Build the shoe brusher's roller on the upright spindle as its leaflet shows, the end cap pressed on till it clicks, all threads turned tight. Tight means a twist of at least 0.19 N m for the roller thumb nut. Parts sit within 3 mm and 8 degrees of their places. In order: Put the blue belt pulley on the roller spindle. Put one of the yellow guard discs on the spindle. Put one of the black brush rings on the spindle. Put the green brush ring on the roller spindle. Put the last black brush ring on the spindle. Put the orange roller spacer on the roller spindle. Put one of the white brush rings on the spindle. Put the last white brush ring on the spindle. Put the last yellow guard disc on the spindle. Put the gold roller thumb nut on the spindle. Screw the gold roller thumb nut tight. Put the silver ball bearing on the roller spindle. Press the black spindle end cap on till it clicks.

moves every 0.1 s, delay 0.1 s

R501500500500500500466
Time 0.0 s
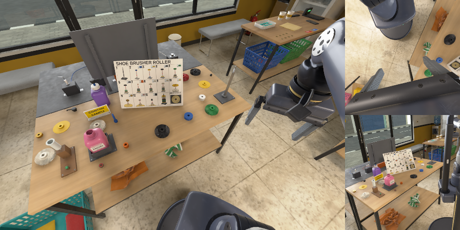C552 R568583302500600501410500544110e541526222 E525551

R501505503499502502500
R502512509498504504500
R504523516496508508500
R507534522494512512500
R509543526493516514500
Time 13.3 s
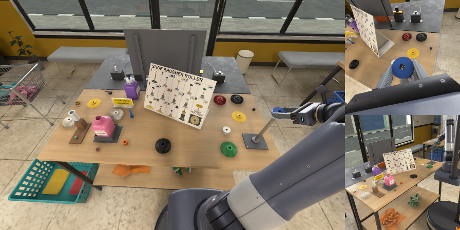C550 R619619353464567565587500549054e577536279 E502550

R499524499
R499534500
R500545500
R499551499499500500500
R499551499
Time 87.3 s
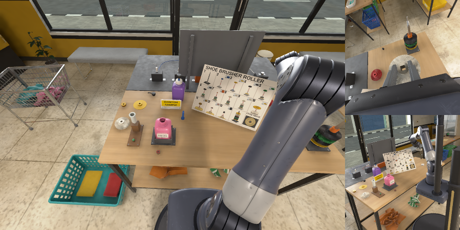C550 R653611367570571496492503400030e568543302 E502550

R551486468499502496500
R547488472499501497500
R536491480499501498500
R524494488499501498500
R510496495
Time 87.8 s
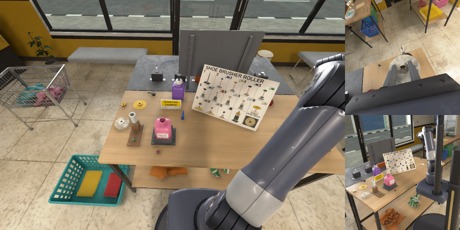C550 R680604352573568493489501401030e579545298 E502550

hold
hold
hold
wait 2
R498500500
hold
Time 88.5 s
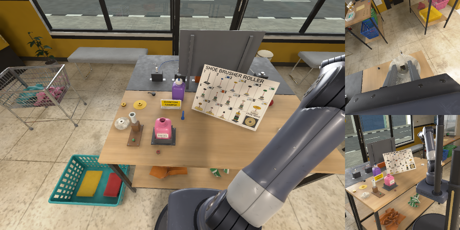C550 R682603350574567492489501401030e580545297 E502550

hold
R499499499
hold
R501500499
R511502498
R524504497
R537506496
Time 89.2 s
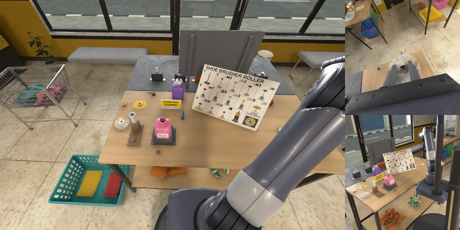C550 R685604350574567492489501401030e581546298 E502550

R544507496501499500500
R540507496
R531505497500499499500
R516506498
R504508499
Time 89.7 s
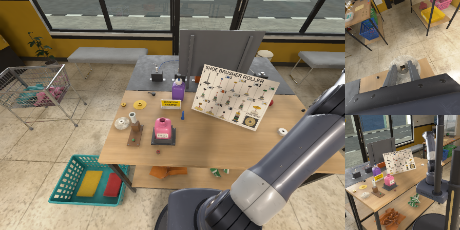C550 R705608348574567493490501401030e594559301 E502550

R499510499
R499514499
R499517499
R499518500
R498520499
